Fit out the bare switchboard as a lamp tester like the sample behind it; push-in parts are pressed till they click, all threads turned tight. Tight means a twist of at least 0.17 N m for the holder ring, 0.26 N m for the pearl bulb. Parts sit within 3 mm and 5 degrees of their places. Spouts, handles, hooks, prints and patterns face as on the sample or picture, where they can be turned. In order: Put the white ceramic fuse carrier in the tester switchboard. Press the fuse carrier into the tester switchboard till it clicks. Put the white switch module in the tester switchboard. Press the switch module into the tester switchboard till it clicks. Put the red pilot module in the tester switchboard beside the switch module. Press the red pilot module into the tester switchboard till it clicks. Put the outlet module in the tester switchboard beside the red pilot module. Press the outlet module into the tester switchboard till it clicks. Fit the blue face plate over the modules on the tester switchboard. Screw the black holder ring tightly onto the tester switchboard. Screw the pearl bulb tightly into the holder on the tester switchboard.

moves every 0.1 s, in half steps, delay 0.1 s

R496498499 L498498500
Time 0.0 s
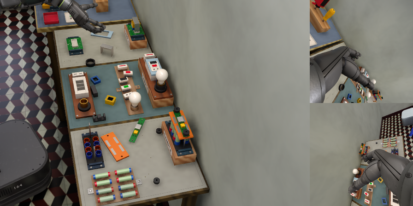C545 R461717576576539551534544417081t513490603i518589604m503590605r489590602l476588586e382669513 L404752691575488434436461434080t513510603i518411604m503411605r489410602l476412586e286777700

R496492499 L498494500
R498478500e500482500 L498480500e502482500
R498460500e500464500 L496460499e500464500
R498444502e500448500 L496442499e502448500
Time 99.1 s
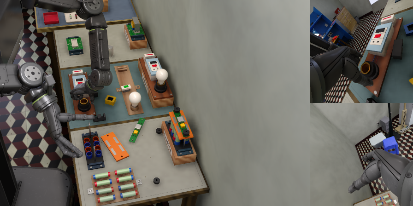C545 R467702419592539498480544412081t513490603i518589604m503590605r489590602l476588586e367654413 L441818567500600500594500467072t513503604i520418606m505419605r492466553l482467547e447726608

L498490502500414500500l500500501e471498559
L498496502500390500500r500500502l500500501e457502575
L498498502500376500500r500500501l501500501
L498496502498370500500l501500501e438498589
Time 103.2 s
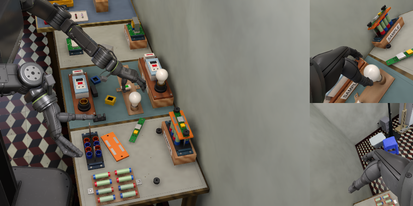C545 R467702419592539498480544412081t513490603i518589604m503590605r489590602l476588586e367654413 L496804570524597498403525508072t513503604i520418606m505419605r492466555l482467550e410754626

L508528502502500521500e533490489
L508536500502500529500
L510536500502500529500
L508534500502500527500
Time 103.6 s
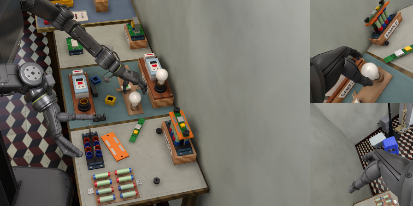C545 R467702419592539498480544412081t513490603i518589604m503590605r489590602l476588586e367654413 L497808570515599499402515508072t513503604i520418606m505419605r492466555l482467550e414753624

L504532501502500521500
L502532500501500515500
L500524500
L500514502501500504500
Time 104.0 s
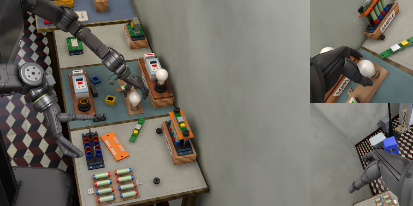C545 R467702419592539498480544412081t513490603i518589604m503590605r489590602l476588586e367654413 L498814570502600500400502509072t513503604i520418606m505419605r492466555l482467550e418752621

L498504502
hold
hold
hold
hold
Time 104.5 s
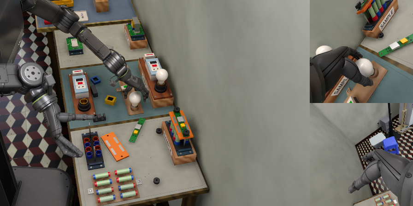C545 R467702419592539498480544412081t513490603i518589604m503590605r489590602l476588586e367654413 L498816570500600500400500509072t513503604i520418606m505419605r492466555l482467550e419752620

hold
L498498502
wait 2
Lt500495500i500504500m500505500
hold
Lt500495500m500505500
Lt500495500i500503500m500505500
Lt499495500i500503500m500505500
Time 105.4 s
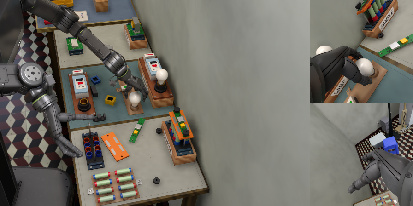C545 R467702419592539498480544412081t513490603i518589604m503590605r489590602l476588586e367654413 L498816570500600500400500509063t513498605i520422606m505423605r492466555l482467550e419752620

Lt499495500i500503500m500505500
Lt500495500i500503500m500505500
Lt500496500i500503500m500505500
Lt500501500i500503500m500501500
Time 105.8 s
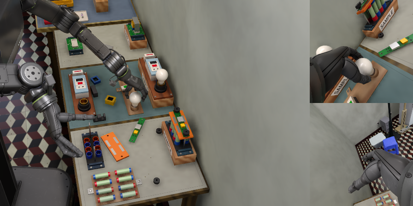C545 R467702419592539498480544412081t513490603i518589604m503590605r489590602l476588586e367654413 L498816570500600500400500509053t512493605i520425606m505429605r492466555l482467550e419752620

Lt500501500i500503500
Li500503500m500499500
Li500504500
hold
Li500504500
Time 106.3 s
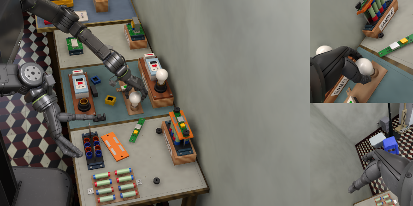C545 R467702419592539498480544412081t513490603i518589604m503590605r489590602l476588586e367654413 L498816570500600500400500509052t512494604i520430606m505429605r492466555l482467550e419752620

Lt500495500i500501500m500503500
Lt501487499i500504499m500506499r500500498l500500498
Lt501480498i500507499m500509498
Li499508499r500500497l501500498
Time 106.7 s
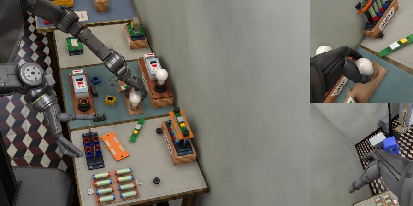C545 R467702419592539498480544412081t513490603i518589604m503590605r489590602l476588586e367654413 L498816570500600500400500509048t513492604i520431605m505430605r492466555l482467549e419752620

L498488502t501481498i499511499m500511498l501499498
L498470502r500500498
L498448502499498496500r500500498l500500498
L498428502500494492500t501481497r500500498l500500498
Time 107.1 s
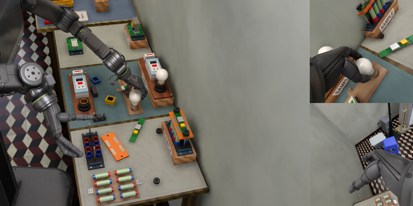C545 R467702419592539498480544412081t513490603i518589604m503590605r489590602l476588586e367654413 L498813570500600500400500509047t513491604i520432605m505431605r492466552l482466547e419752621

L485420503497486485500
L461422500494478478500r500500498l500500498
L431440499492470472500e440510532
L402464497490466469500e420522528
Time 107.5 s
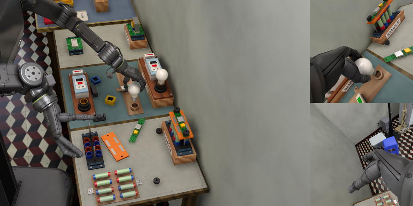C545 R467702419592539498480544412081t513490603i518589604m503590605r489590602l476588586e367654413 L495801570509600499400509500047t513491604i520432605m505431605r492467550l482466545e416751625

L384482495489462467500r500499498l500499499e406530520
L374494495486462468500e397536510
L373498493488462479500e397542494
L377498490490462498500e389556464
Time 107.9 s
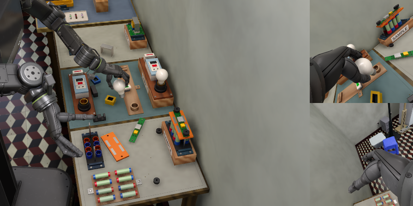C545 R467702419592539498480544412081t513490603i518589604m503590605r489590602l476588586e367654413 L478798569527596496405525479047t512491604i520432605m505431605r492466548l482466543e402755628

L382496487492462517500e341588396
L384498489496462528500r499499499l500499499e294598318
L384504497499460534500e279578266
L386512508502460537500e306534255
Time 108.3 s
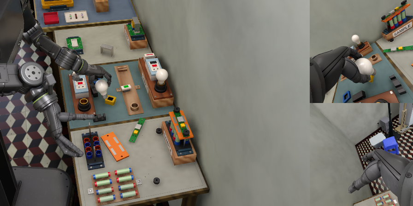C545 R467702419592539498480544412081t513490603i518589604m503590605r489590602l476588586e367655413 L459797566521598496410517460047t512491604i520432605m505431605r492465547l482465543e380767616

L400520509503464533500e356498289
L421524507504472529500e406482338
L448522505504480521500e447482394
hold
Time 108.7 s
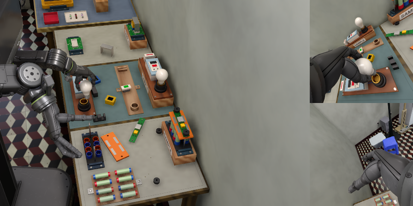C545 R466702418592539498480544412081t513490603i518589604m503590605r489590602l476588586e367654413 L444799566504600499417502444047t512491604i520432605m505431605r491465547l481464542e353770582

L487508501
hold
hold
hold
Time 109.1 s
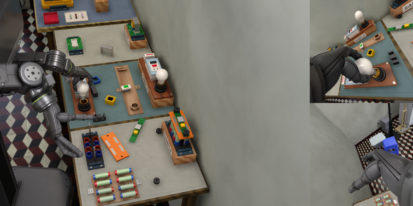C545 R467702419592539498480544412081t513490603i518589604m503590605r489590602l476588586e367654413 L441801567500600500419500441047t512491604i520432605m505431605r491465547l481464542e350769575

L500512500
L502522502e505504515
L502526502
L502526502
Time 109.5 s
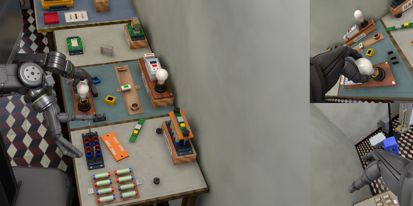C545 R467702419592539498480544412081t513490603i518589604m503590605r489590602l476588586e367654413 L441803566500600500419500441047t512491604i520432605m505431605r491465547l481464542e350769575

L502522502
L500522502t502481497r500499500
L500520502
L498520502
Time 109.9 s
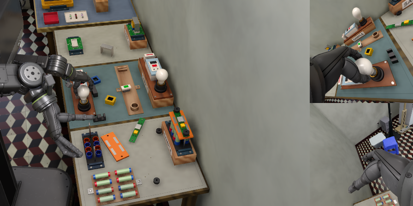C545 R467702419592539498480544412081t513490603i518589604m503590605r489590602l476588586e367655413 L442807567500600500419500441047t513491604i520432605m505431605r491464547l481464542e351770577

hold
hold
hold
hold
L500502500500528500500t502478497i499511499
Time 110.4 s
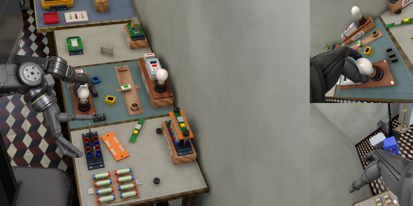C545 R467702419592539498480544412081t513490603i518589604m503590605r489590602l476588586e367655413 L442808567500600500419500441046t513491604i520432605m505432605r491464547l482464542e350769577

L500504500500558500500t502477497m500511498
L500504500500596500500t502476496i499512498e510486654
L498502502498622502500m500511498
L498502502498638502500
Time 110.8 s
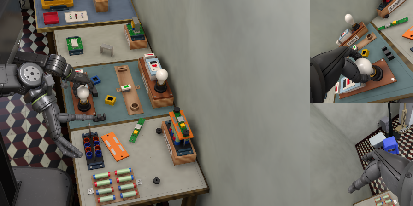C545 R467702419592539498480544412081t513490603i518589604m503590605r489590602l476588586e367654413 L442809566500600501407500463045t513491604i520433605m505432605r491464547l482464542e350769588

L498502500498646502500
L498502500500648500500
L496500501498650500500
L497500503498648502500i499509499
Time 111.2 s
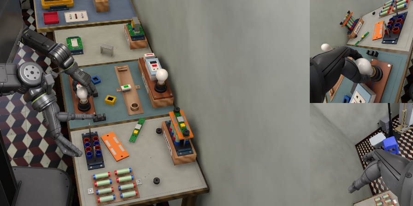C545 R466702419592539498480544412081t513490603i518589604m503590605r489590602l476588586e367654413 L441809566500600501408500540044t513491604i520435605m505433605r491464547l482464542e363760623

L498498508500646502500e660404592
L500498508500644502500e636436544
L501498506498644500500e614472504
L501496504496646501500
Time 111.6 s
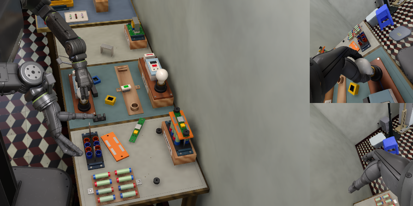C545 R467702419592539498480543412081t513490603i518589604m503590605r489590602l476588586e367654413 L441810566500600502467498595043t514490604i519435605m505433605r491464547l482464542e388745641

L501496504496648501500
L502496502496650501500t498477496e620502448
L502496500498652502500e637480446
L502498498500652502500e650456441
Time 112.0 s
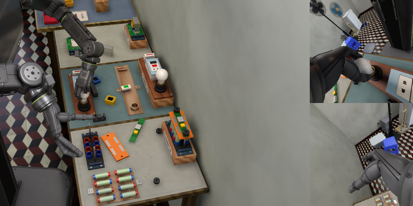C545 R467702419592539498480544412081t513490603i518589604m503590605r489590602l476588586e367654413 L441810567501600501546499589043t515490604i520434605m505433605r491464547l482464542e405745637

L501498496500650500500e660430430
L501496496500650500500e661410416
L502496500502646500500t495477496e650400404
L502496502504630501500e621410404
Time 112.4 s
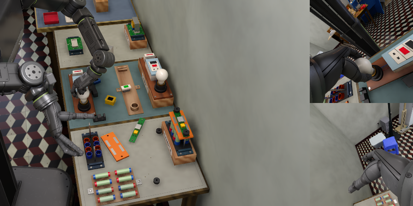C545 R467702420592539498480543412081t513490603i518589604m503590605r489590602l476588586e367654413 L441810567501600499597500525043t517490604i520435605m505434605r491464547l482464542e429736627

L502496502504608501500t492477496i499509499e589432411
L500496500502572500500
hold
hold
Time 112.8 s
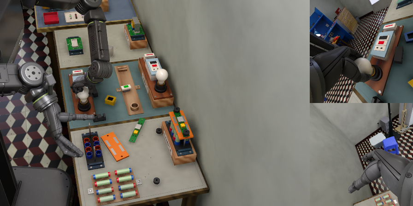C545 R467702419592539498479544412081t513490603i518589604m503590605r489590602l476588586e367654413 L442810567500600500593500463043t514489604i520434605m505432605r491464547l482464542e445724614

hold
hold
hold
L497498497500500500500t499489499i499505500m500506499e508490492
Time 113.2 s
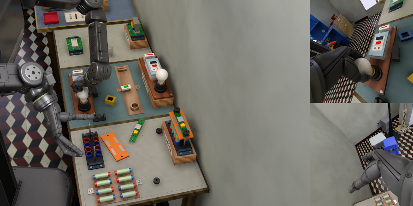C545 R467702419592539498480544412081t513490603i518589604m503590605r489590602l476588586e366654413 L442810568500600500590500457043t512489604i520434605m505432605r491464547l482464542e446724612

L497500497500498500500t501500500i500501500m500501500e508490490
L497500497500496500500t500501500i500499500m500499500e508490492
Lt500501500i500498500m500498500
Lt499501500i500498500m500497500
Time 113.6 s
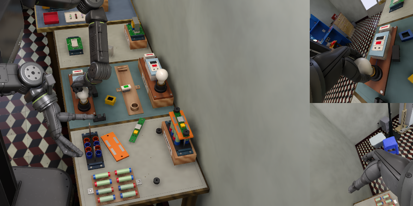C545 R467702419592539498480544412081t513490603i518589604m503590605r489590602l476588586e366654413 L441810567500600500591500458046t513492604i521433606m505431606r491464547l482464542e447722611

L498498500t499502500i500497500m500497500
L496494499t499508500i499490500m500492500r500501503l500501503
L496490501500494500500t499510500i499488500m500490500e506482499
L496490501500472500500t500508500r500502506l501502505e507472504
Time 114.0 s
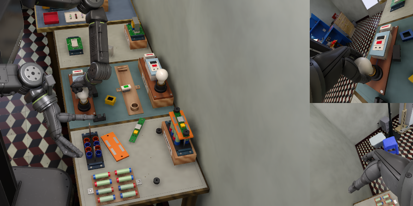C545 R467702419592539498480544412081t513490603i518589604m503590605r489590602l476588586e367654413 L441810567500600500591500459053t513494605i521429606m505427606r491464547l481465543e447722611

L496494501500446500500l500501502e498476520
L498496500500412500500r500500503l501502503
L498498502500388500500r500500502l501501502
L498500502500372500500r500500502l501501502
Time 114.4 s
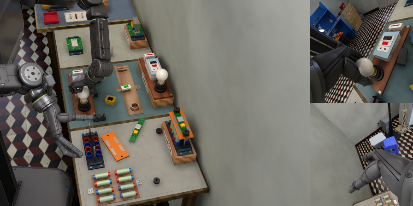C545 R467702419592539498480544412081t513490603i518589604m503590605r489590602l476588586e367654413 L441808567500600500598500483070t513502604i520419606m505419606r491466553l482467547e447719614

L497500503500366500500
L500500502498364500500r500500501l500500501
L502498500498364500500r500500501e426494584
L500498500498364500500
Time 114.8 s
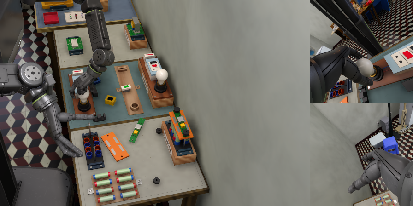C545 R467702419592539498480544412081t513490603i518589604m503590605r489590602l476588586e367654413 L441809567500600501585499552070t513502604i520419606m505419606r491466555l482468549e437720628

L500498500498366500500
L500500502498370500500e437488556
L498498500498378500500e423512551
L495496497496382499500e402540548
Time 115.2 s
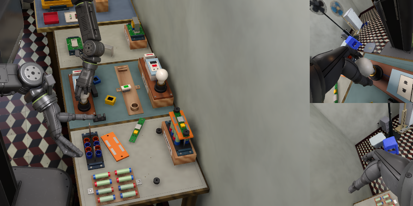C545 R467702419592539498480544412081t513490603i518589604m503590605r489590602l476588586e367654413 L442809567500600502526498596070t513502604i520419606m505419606r492466556l482468550e426718639

L495496497496384499500
L498496500498380498500
L503496503499374496500
L507496504499366494500
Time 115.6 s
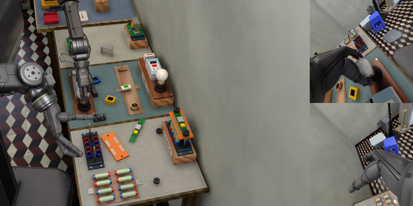C545 R467702419592539498480544412081t513490603i518589604m503590605r489590602l476588586e367654413 L440809566498600501463498593070t513502604i520419606m505419606r492466556l482468550e410726646

L507496504499362494500
L507496504499360494500
L505496505501360494500
L504494499499370494500e432618416
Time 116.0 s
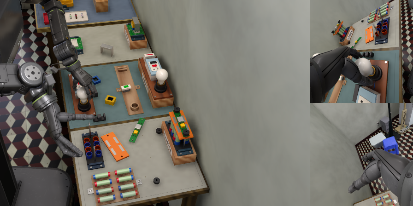C545 R467702419592539498480544412081t513490603i518589604m503590605r489590602l476588586e367654413 L441809566498600500410498544070t513502604i520419606m505419606r492466556l482468550e397739644

L502492492499396496500e367638379
L498494500500418498500e310636338
L493500513504434501500e298612311
L489506524506438501500e326576303
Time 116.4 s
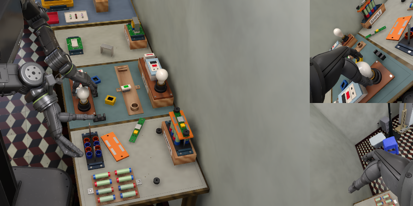C545 R467702419592539498480544412081t513490603i518589604m503590605r489590602l476588586e367654413 L443808564501600497401500484070t513502604i520419606m505419606r492466556l482468550e381760627

L489508520506440501500e369548302
L491506514506434501500e404526291
L494504511503432503500e436510296
L492504507503448503500e463500349
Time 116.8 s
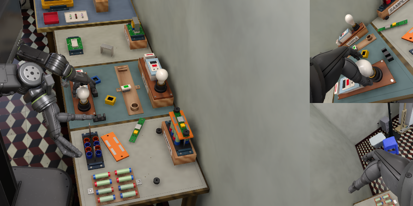C545 R467702419592539498480544412081t513490603i518589604m503590605r489590602l476588586e367654413 L442808566501600498412500452070t513502604i520419606m505419606r492466556l482468550e357770596

L493502505
hold
hold
hold
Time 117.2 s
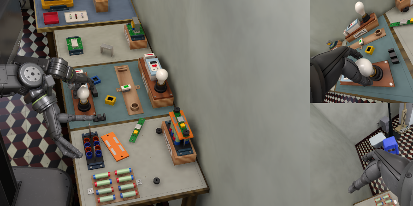C545 R467702418592539498480544412081t513490603i518589604m503590605r489590602l476588586e367654413 L442808567500600499425500434070t513502604i520419606m505419606r492466556l482468550e352770577

hold
hold
Lt500497500i500502500m500503500
L500500502t500495500i500504500m500505500
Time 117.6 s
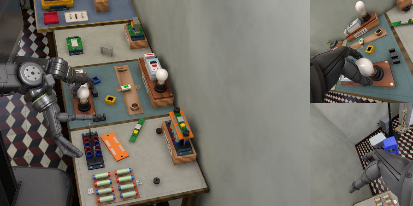C545 R467702419592539498480544412081t513490603i518589604m503590605r489590602l476588586e367654413 L441808567500600500425500433070t513502604i520419606m505419606r492466556l482468550e352770577

Lt500495500
Lt500495500i500503500m500505500
Lt500495500i500504500m500505500
Lt500495500m500505500
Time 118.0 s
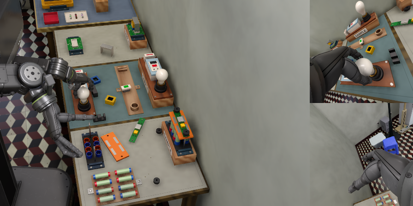C545 R467702419592539498480544412081t513490603i518589604m503590605r489590602l476588586e367654413 L442808567500600500425500433061t513497605i520423606m505424606r492466556l482468550e352770577

Lt500495500i500504500m500505500
Lt500496500i500503500m500505500
Lt500501500i500504500m500505500
Li500504500m500500499
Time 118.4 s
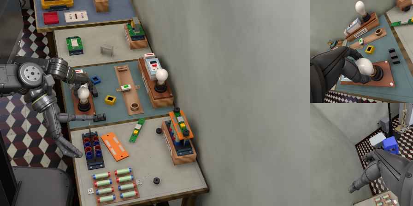C545 R467702419592539498480544412081t513490603i518589604m503590605r489590602l476588586e367654413 L442808567500600500425500433051t513493605i520428606m505430606r492466556l482468550e352770577

Li500504500
Li500504500m500499500
Li500499500
Lt500490500i500503500m500505500r500500499
Lt501481498i499508499m500509498r500500497l500500498
Lt501476496i499512498m500512497l501500498
L500500502500506500500t501478497e496498499
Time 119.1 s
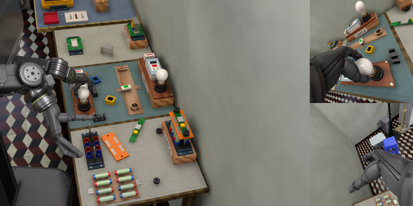C545 R467702419592539498480544412081t513490603i518589604m503590605r489590602l476588586e367654413 L442809567500600500425500433048t513492605i520432606m505431605r492466554l482468549e352770577

L500498502500528500500t501476496i499513498m500513497r500500498l501499498e489494524
L500498502500556500500r500500498
L500498502500590500500r500500498l500500498
L500498502500614498500r500500498l500500498
